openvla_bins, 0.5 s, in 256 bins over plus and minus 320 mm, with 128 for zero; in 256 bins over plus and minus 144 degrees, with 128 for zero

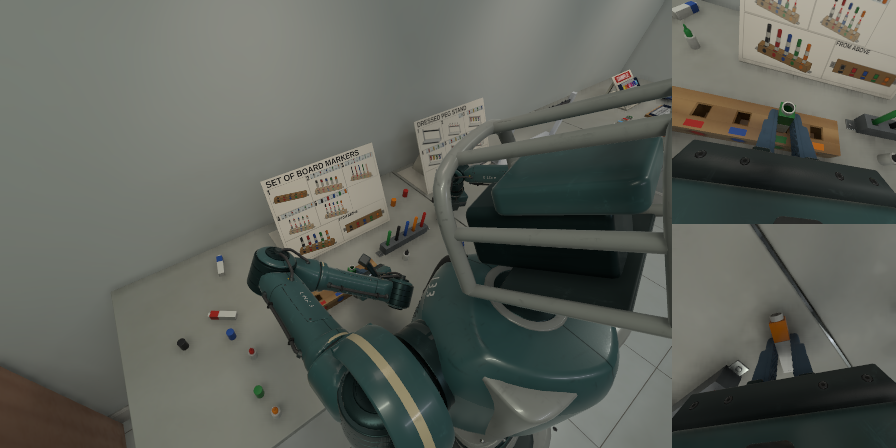R 409 -22 1148, 1 70 71, 99 -11 10, 18. L 52 148 890, -45 -7 89, 83 -40 39, 18. Base. Camera 811, 0 -71 -71

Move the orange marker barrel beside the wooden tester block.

128 128 128 128 128 128 29 128 131 131 128 128 128 30 128 128 128
